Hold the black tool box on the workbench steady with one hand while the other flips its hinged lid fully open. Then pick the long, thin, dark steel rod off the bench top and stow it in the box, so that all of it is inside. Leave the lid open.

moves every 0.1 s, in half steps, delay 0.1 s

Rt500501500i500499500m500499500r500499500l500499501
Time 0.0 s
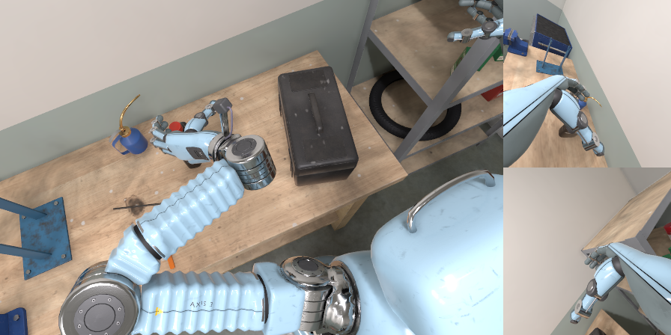C565 R591615379410517541541499591108t516523626i525655627m507655627r489656622l472656603e663662300 L448633341502534594596472508108t516477626i525345627m507345627r489344622l472344603e436607248

R498504501t500508502i500488500m500488500r500488500l501493503 L500504500500500496500
R496510501498498501500t500510502i500488500l500491503 L501510502501498491500
R494520502494496502500t500511500i500488500m500488500r500488500l500489501 L502524506499496481500
R491530505492496501500t500511499i500488500m500488500r500488500l500489500 L504540509499494470500
R488538507490496502500t500511499i500488500m500488500r500488500l500489499 L508552510501490459500
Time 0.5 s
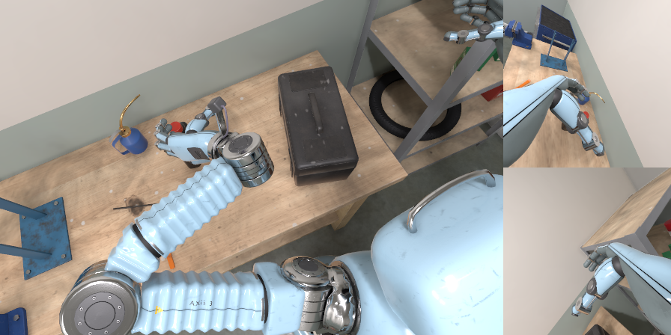C565 R590619379409517539539501592091t516534628i525641627m506642627r489642622l473644607e663664300 L448637342504534594592462510108t516477626i525345627m507345627r489344622l472344603e435608248

R486542508488496502500i500488500m500488500r500488500l500489500 L512564510502488448500
R485548510486494503500t500507499i500488500m500488500r500488500l500489500 L517570511499484441500
R483554511486492503500t500509500i500488500m500488500r500488500l500488500 L519570510497480437500
R482558509486492503500t500512500i500488500m500488500r500488500l500489500 L522568507497476437500
R482560509484492504500t500512500i500490500m500489500r500490500l500490500 L527564503496474439500
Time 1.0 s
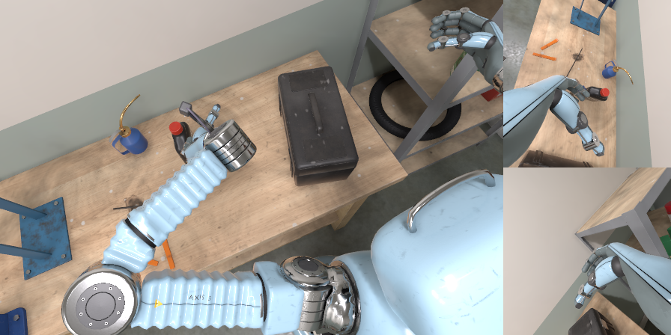C565 R586632382407519531534513593057t516548628i525621627m506622627r489622622l473624606e662668299 L453655345506531595557421522108t516477626i525345627m507345627r489344622l472344603e434610250

R482558509484492504500t500512499i500495500m500495500r500495500l500495500 L530558499493474443500
R480560510484492504500i500499500m501500500r500497500l500496500 L530552499491472443500
R479560508484492504500t500504500i500496500m500498500 L532548499492470445500
R481560507484492504500t500505499i500498500m500498500 L533542496490468446500
R481560505484492502500t500505500i500497500r500499500 L535536495486466447500
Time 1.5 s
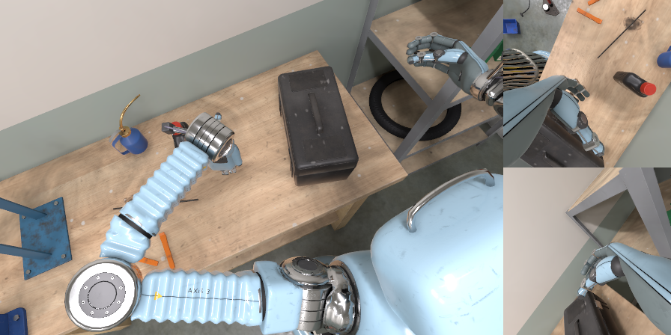C565 R580648384404519521526528592035t516562627i525613627m507614627r489614622l473616606e659674298 L460670345497536593501407536108t516477626i525345627m507345627r489344622l472344603e433612252

R481558507484492502500t500510499i499495499m500497499e485522501 L535532497485466448500
R479560508484492504500t500501500i500501500m500499500 L535528497485464450500
R481560505484492504500m500501500 L533524498483462451500
R482562503482492503500 L533520498481462450500
R481562505482492503500m500501500 L534516500479462450500
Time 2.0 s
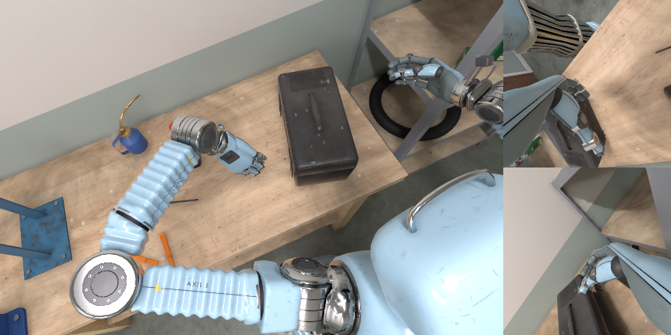C565 R575665385402518510517543589029t516566627i525612627m507612627r489613622l473616606e656679298 L469678343487553584445426539108t516477626i525345627m507345627r489344622l472344603e432616254

R479562506482492505500 L531510503477462451500
R478562504482492505500 L530508506475460452500
R480564503482492503500 L526504507474460454500
R480564503482492503500 L524502508472460455500
R480562503482490505500 L521502511471460453500
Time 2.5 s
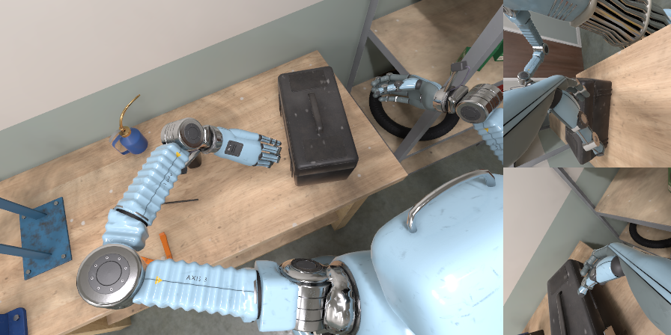C565 R569682386401515500509558581031t516566627i525613627m507613627r489613622l473616606e652683299 L478682344489577563408469522108t516477626i525345627m507345627r489344622l472344603e430621257

R479562501482490505500 L518500513470462456500
R481560501482492503500 L514498514471462458500
R481558501482492503500 L510496515469462458500
R484554502484492502500e476516509 L505496519469464458500
R484550502486492503500 L501496521467464459500
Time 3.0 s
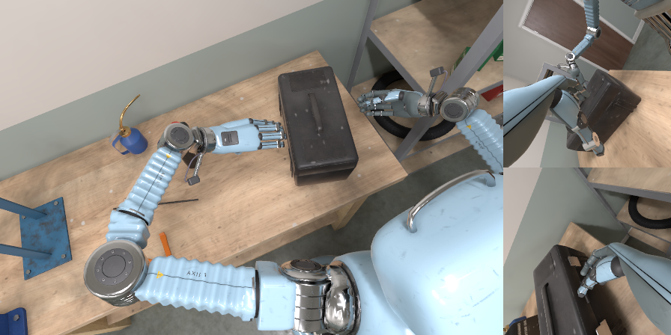C565 R563698386401510489499571570031t516566627i525613627m507613627r489613622l473616606e647687301 L482682346506593536401511488108t516477626i525345627m507345627r489344622l472344603e429627259

R485544501488494502500 L498496522467464459500
R487538501490496502500 L496498523467464459500
R491528499490496502500 L491500523467466459500
R494520500492496501500 L487502527465466460500
R496512500 L482504526465464460500
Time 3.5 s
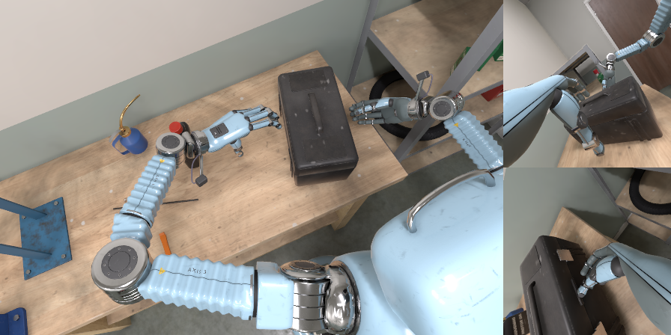C565 R560708386402505482493578562031t516566627i525613627m507613627r489613622l473616606e642690303 L482681352536593512422537449108t516477626i525345627m507345627r489344622l472344603e428633260

L480506527465464460500
L476510526465466458500
L474514527465466458500
L476526528464468460500
L487538528466468462500
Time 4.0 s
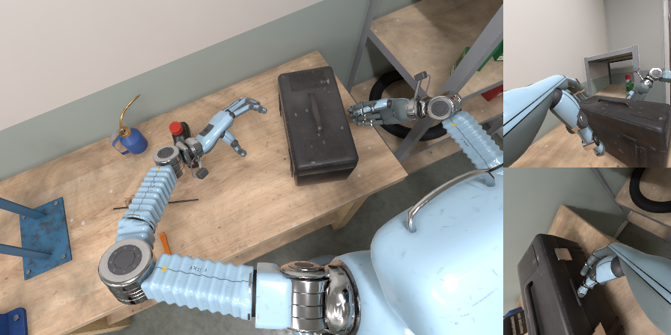C565 R559710386402505482493579561031t516566627i525613627m507613627r489613622l473616606e641690303 L477683359567574500460537416108t516477626i525345627m507345627r489344622l472344603e428638260

L501550530468468461500
L513566529469470463500
L526576529470472466500
L537582529473474468500
L538578526477476472500
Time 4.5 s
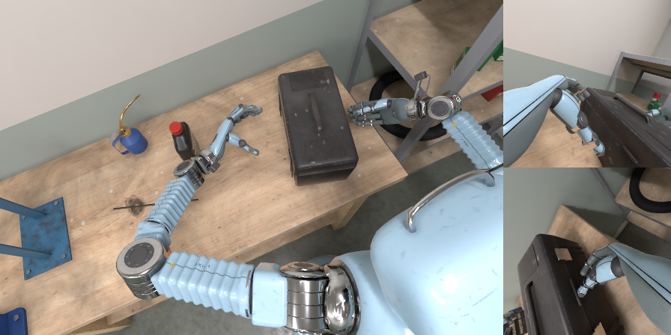C565 R559710386402505482493579561031t516566627i525613627m507613627r489613622l473616606e641690303 L481699367589546503495516401108t516477626i525345627m507345627r489344622l472344603e429652263

L534566521481480477500
L525546516485486484500
L516530509490490491500
L508516505494494496500
hold
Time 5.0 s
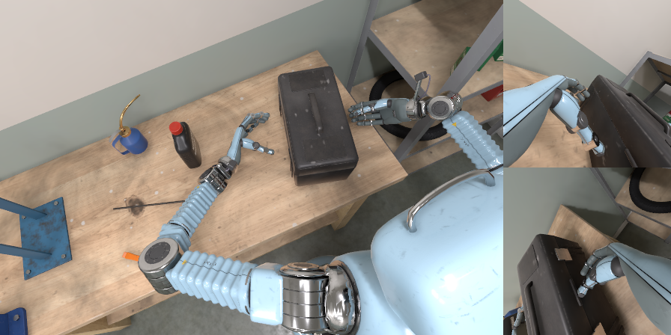C565 R559710386402505482493579561031t516566627i525613627m507613627r489613622l473616606e641690303 L488712372594531510511500401108t516477626i525345627m507345627r489344622l472344603e433667266

hold
hold
hold
R495508504t500499500r500501500l500501500 L508500499
R488516509 L518502502
R482526515 L529506504
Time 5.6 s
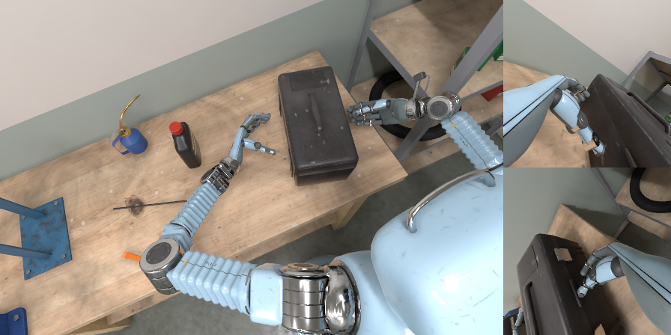C565 R558711387402505482493579561031t516565627i525613627m507613627r489614622l473616606e641690304 L490713372594531511511500401108t516477626i525345627m507345627r489344622l472344603e433668266

R477532519 L536508505
R476530516 L534508504
R476522509 L527504503
R477510502 L520500501
R480504499 L513500501
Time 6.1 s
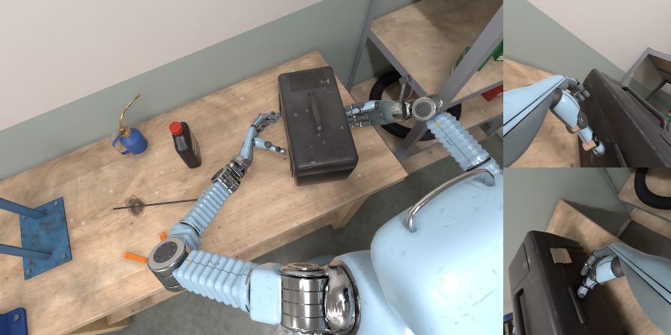C565 R552718391402505482493579561031t516565627i525613627m507613627r489614622l473617606e634692307 L498714374594531511511500401108t516477626i525345627m507345627r489344622l472344603e435673267

R478500498 L509500501
R474500495i500502501 L508500499
R474498493 L511500500
R476498492t500496500i500507502m500504500r500503500l500504500 Li501503502
R477498491i500508502
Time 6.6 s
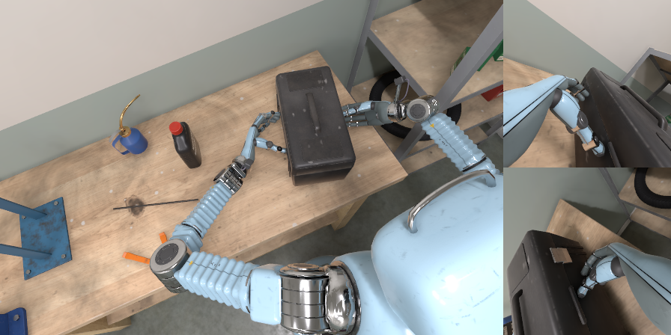C565 R550718391402506483494578562031t516565627i525612626m507613627r489614622l473617606e633692307 L498714374594531512513500401108t516478626i524342626m507345627r489344622l472344603e436674266

R481496488t500493501i500511502m500505500r500505500l500505500 Li502505503
R482496487t500491501i501512502m500504500r500504500
R482496487t500490501i501512502m500504500r500504500l500503500 Li502506503
R482494487t500489500i501512501m500504500r500504500l500504500
R481492488t500486500i500512501m500505500r500505500l500506500 Li502507503
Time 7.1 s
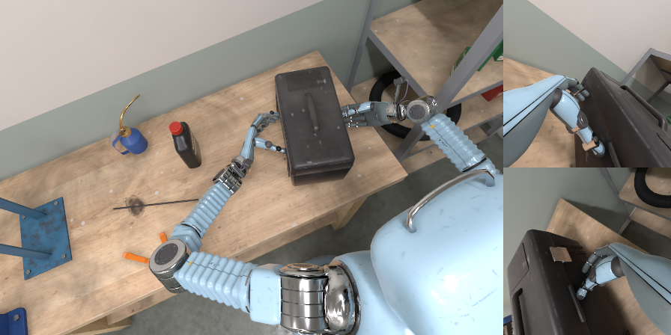C565 R549718390402506483494579562044t516561628i525622627m507620627r489621622l473623607e633693307 L497714374594531512513499401108t516478626i524342626m507345627r489344622l472344603e435674266

R481490488t500485500i500510501m500505500r500505500 Lt501499500
R480488486t500482499i500509501m500505500r500505500l500505499 L518498497i502507503
R479488484t500483499i500507501m500504500r500504500
R478488487t501481498i500508500m500505500r500505500l500505500 Li502507504
R479488489i500505500
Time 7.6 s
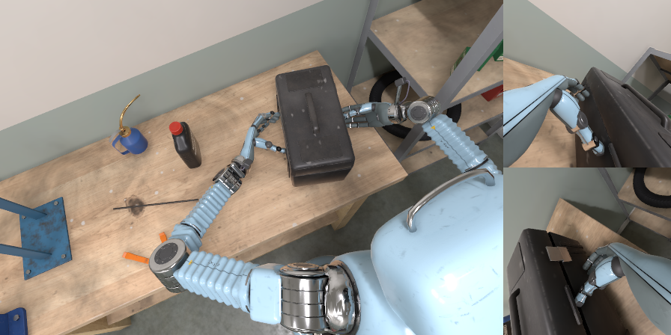C565 R550717389402506483495579562069t516546628i524636627m507627627r489628623l473631606e634693306 L497715374594532512513499401108t516476626i525343626m507345627r489344622l472344603e435674266

R481490490t501489498i501504501m500506500r500505500l500505500 Li502508504
R485492489t500494499i500501502r500504500 L519498499t501501500
R485494489t500498500i500498502m500502501
R485494489t500501500m500503500r500504500l500504500 Li501508503
R485494489t500504501i500494502m500502501
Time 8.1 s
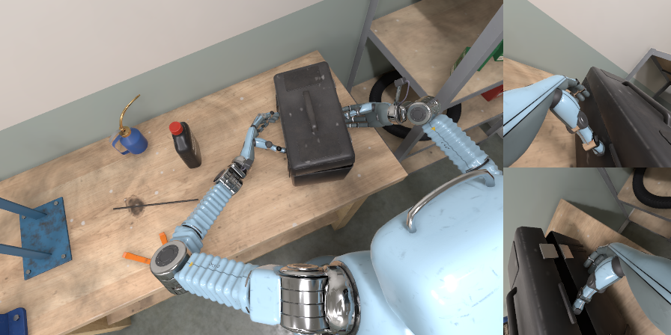C565 R549716388402507484496578562085t516536627i525642626m507633627r489634623l472636606e635692306 L497715374594532514515500401108t516477626i525344627m507345627r489344622l472344603e436675266

Rt500507501i500491502m499500500 Li501508503
Rt500509501i499489502m500498500
Lt501500500
Rm500499500
Rt502503501i500492502m500501501
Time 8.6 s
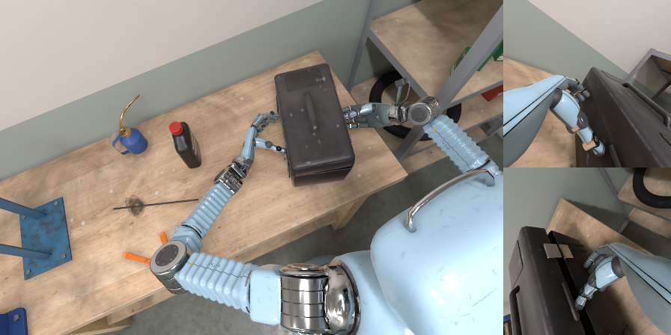C565 R549716387402507484495578562075t514544628i525639626m507633627r489637623l472640606e635693306 L497715374594532514514500401108t516477626i525345627m507345627r489344622l472344603e436675266

Rt502501500i500494501m500502500
Rt502500500
R487492494499496498500t502499500i500497502m500502500 L519496499i501507504
R493486494499496492500t502496500i500500502m500503500r500502500l500502500 L518496502
R499478496501496485500t501494500i500502501m500504500r500503500 L516498503
R503468497503496475500l500502500 L513498501
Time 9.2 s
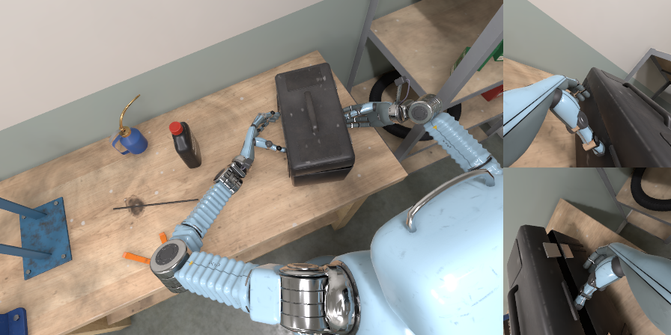C565 R550715387402512483499579562078t515543628i524638627m507636627r489638623l472641606e636691307 L497715375594531513514500401108t516477626i525346628m507345627r489344622l472344603e436675266

R501456497503498469500t501496500m500502500e500462534 L509498501i501505502
R497444497504500466500 Li501504501
R489436498505500468500 L504498500
R482430498507500467500 L504498500t499500500i501502500
R473430497509498473500t502501500 L504498500i500501500
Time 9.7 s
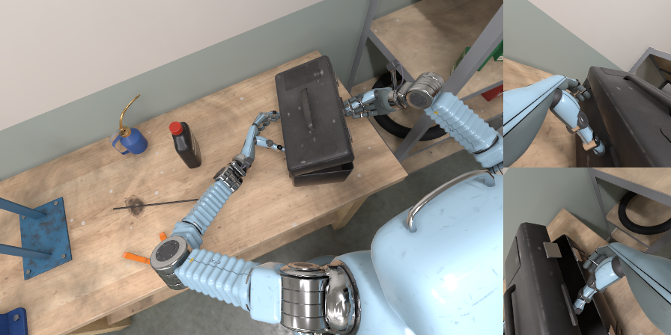C565 R551703387409538483519574565085t515537627i525639627m507639627r488640623l472642606e636680316 L498715375594531511512500401108t517477626i525349629m507345627r489344622l472344603e436674268

R464430496511496479500t502502500 L504498500i500500499
R457432495511496483500 L504498500i500499499
R451436495511496485500t502502500 Li500498499
R447442496512496487500 Li500498500
R445444495512494487500e449464528 Li500498500
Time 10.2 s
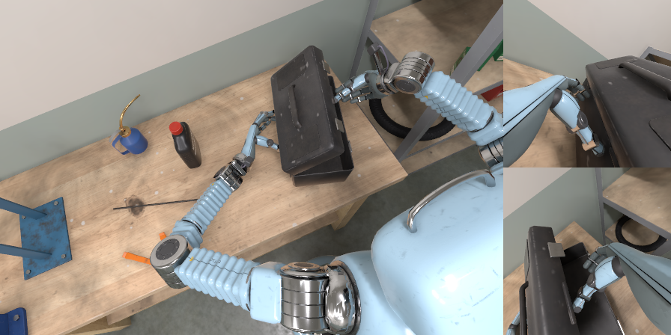C565 R542685387418554484528563572084t517539627i525639627m507639627r488640623l472642606e628667326 L499714375594531511511500401108t516477626i525347628m507345627r489344622l472344603e436674269

R444452493510494488500t500501500 L504498500i500498500
R442456494511496489500 Lt501500500
R447466495509496490500t498500500
R453472494509496490500 L500500500
R457476493507498491500
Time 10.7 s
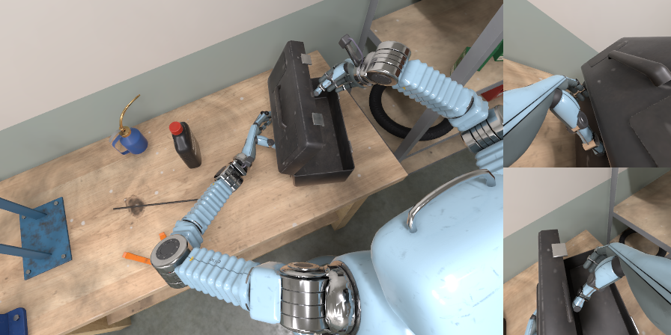C565 R528674386424563485529554579083t517540627i525639627m507639627r488640623l472642606e615657333 L499714375594531511511500401108t516477626i525345628m507345627r489344622l472344603e436674269

R459478494504498494500t500499500 L502500499
R459482494502498495500t500499500 L502502499
R460486496502500493500 L502508499
R459486494502502493500 L504512500
R459488492502500493500 L504512500t499500500
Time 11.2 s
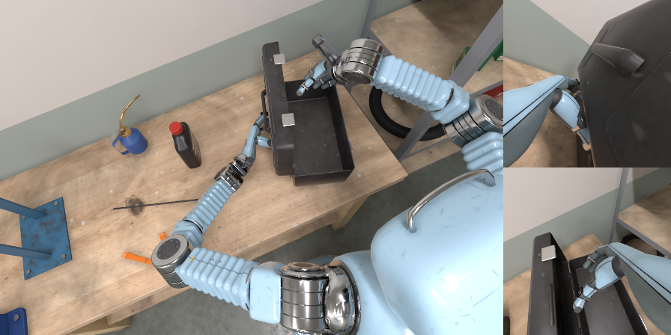C565 R517669385429569486532550581084t516539627i525639627m507639627r488640623l472642606e603650336 L499716376594531511511499401108t517477626i524345628m507345627r489344622l472344603e436674269

R459490492502500493500 L504512499i501500499
R459492494502500493500e448484498 L504512499
R459496494502500493500 L504512500
R461498493502500493500 L504510500
R471498496 L502510499t501500500
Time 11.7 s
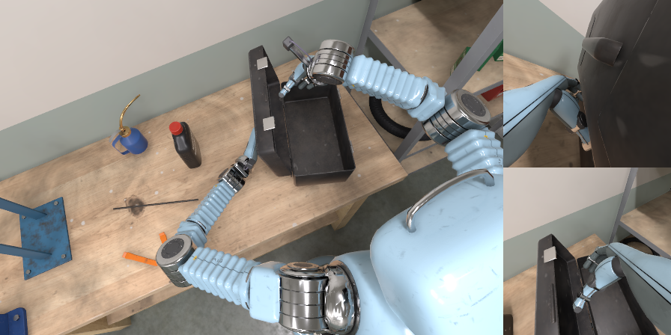C565 R505668384434574487535546581084t516539627i525639627m507639627r488640623l472642606e590644336 L500719376595531511511500401108t516477626i525345627m507345627r489344622l472344603e438677270

R480500497501500497500 L502508499
R490500497 L502504499
hold
hold
hold
hold
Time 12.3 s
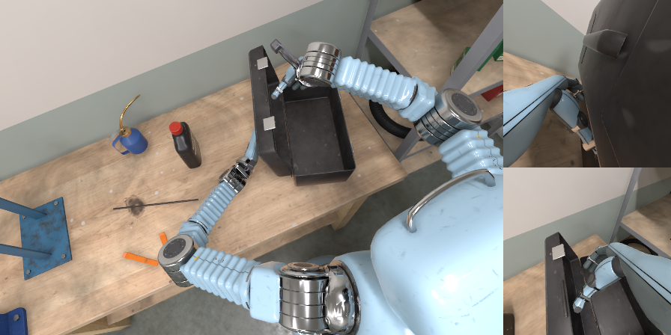C565 R502668383435575487536545581084t516539627i525639627m507639627r488640623l472642606e585642335 L500721376594531511511500401108t516477626i525345627m507345627r489344622l472344603e438678270

R507500497 L492500497t500493501i500510501m500509500r500509500l500505503
R518500491499502498500 L481500490t500491502i500513500m500512500r500512500l500509503
R529500480495510498500 L466500483t500489500i500512500m500512500r500512500l500511502
R535500469492518495500 L451500478t500490500i500512500m500512500r500512500l500512500
R538500460486530492500e501480502 L444500470t500488500i500513500m500512500r500512500l500511499
